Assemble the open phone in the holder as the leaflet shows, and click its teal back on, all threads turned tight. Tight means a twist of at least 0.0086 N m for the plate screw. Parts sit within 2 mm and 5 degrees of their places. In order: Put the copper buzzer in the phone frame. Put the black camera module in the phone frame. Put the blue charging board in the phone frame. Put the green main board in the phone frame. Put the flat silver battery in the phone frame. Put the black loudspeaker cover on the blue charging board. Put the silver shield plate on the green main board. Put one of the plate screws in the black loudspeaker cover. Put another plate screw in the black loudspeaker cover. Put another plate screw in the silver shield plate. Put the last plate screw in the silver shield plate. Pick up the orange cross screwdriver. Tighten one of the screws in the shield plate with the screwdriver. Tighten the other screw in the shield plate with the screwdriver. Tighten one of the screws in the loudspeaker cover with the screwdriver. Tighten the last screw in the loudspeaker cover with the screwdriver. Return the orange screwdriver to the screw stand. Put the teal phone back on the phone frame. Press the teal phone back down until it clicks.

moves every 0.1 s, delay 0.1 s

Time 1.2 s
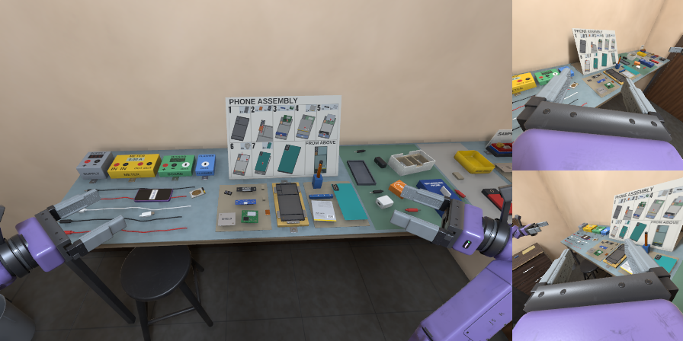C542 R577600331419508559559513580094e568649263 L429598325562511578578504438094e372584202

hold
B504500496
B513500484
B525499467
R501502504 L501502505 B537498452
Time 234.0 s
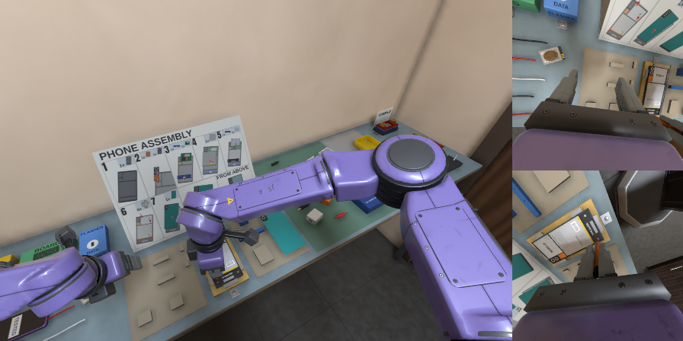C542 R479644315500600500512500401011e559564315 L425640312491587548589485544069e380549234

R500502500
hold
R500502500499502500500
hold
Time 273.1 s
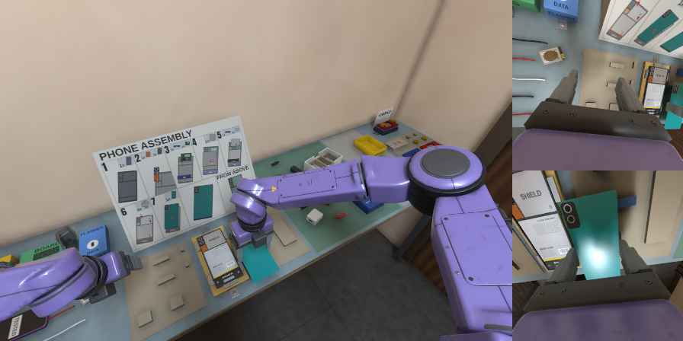C542 R498656334501600500587500549075e576569315 L426640311491587548589485544069e380549234

R450501491
R460503493
R472507495
R483509497
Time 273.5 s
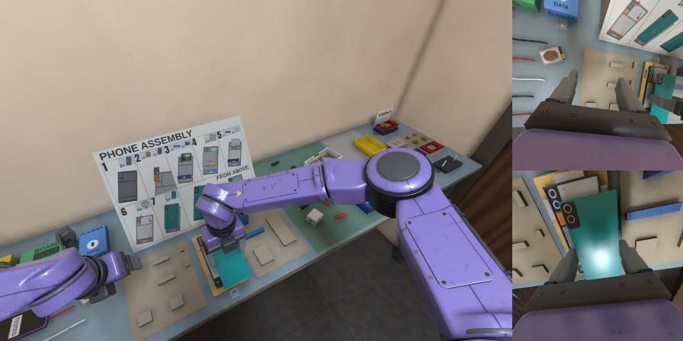C542 R482657331501600500588500548075e560571316 L426640312491587548589485544069e380549234

R492507499
hold
hold
hold
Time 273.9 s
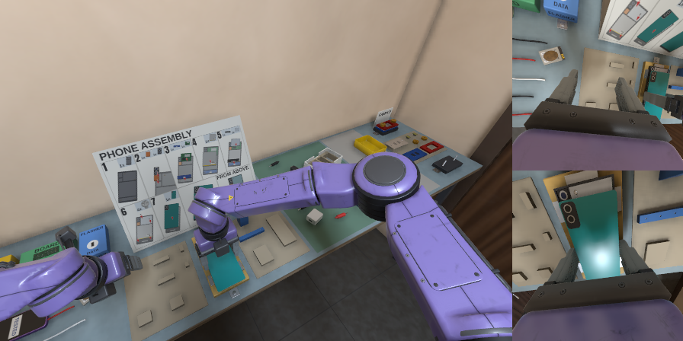C542 R479659330500600500588500548075e555573316 L425640311491587548589485544069e380549234

R500500500
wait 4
R497500504
R495501508
R494501509
R496502508
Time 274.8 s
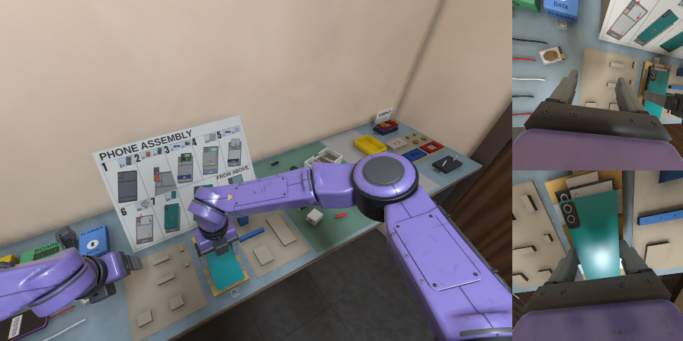C542 R478659331500600500588500548075e555574316 L425640312491587548589485544069e380549234

R498501505
hold
hold
hold
